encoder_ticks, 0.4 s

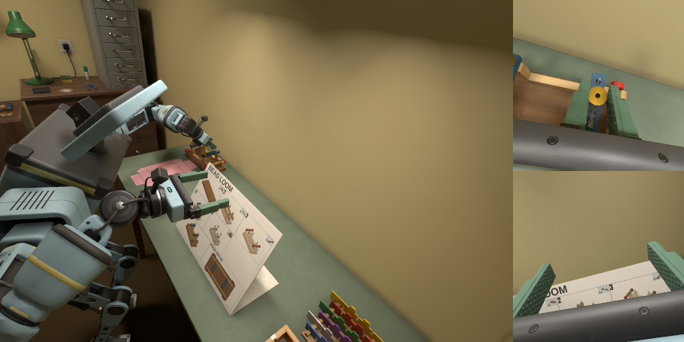R joints 33 95 35 133 66 -38 -130, 505 -313 383, 94 35 -7, 35 -94 -3, 110. L joints 132 64 -89 122 -127 92 85, 564 366 138, 61 34 -72, 49 -87 0, 21. Torso joints 296. Base. Camera 459 -808 770, 25 80 -55, 97 -23 11
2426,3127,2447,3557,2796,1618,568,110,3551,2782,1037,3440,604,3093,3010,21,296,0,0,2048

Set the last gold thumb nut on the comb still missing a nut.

2426,3127,2446,3557,2796,1618,568,110,3547,2780,1038,3423,602,3081,2997,11,296,0,0,2048
